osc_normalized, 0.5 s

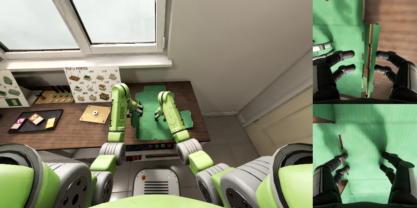R 510 -53 17, 1 1 -100, -2 100 1, 79, tips 18 -48 146, 18 47 147, -18 47 147, -18 -49 146. L 500 150 90, 1 -17 -98, -1 98 -17, 44, tips 18 31 131, 18 -30 131, -18 -30 131, -18 31 131. Base. Head 0 54. Camera 100 1 770, 59 0 -81, 0 -100 0

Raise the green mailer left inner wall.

[0.000, 0.000, 0.000, 0.000, 0.000, 0.000, -0.28, 0.000, 0.000, 0.000, 0.000, 0.006, 0.001, 0.000, 0.000, 0.000, 0.000, 0.007, 0.000, 0.004, -0.517, 0.011, -0.088, -0.001, 0.002, 0.33, 0.000, -0.006, -0.006, 0.000, 0.000, 0.000, 0.000, 0.000, 0.000, 0.000, -0.004, -0.006, 0.000, 0.000, 0.000, 0.000, 0.000]
